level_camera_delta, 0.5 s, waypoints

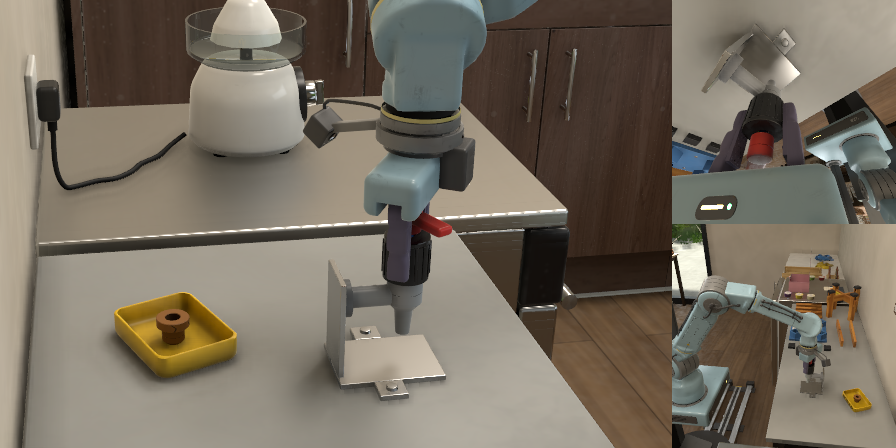R 74 392 843, 0 100 0, 34 0 94, 37. Camera 495, 1 41 91, 100 -3 0

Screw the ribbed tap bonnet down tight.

R499500499500499500463
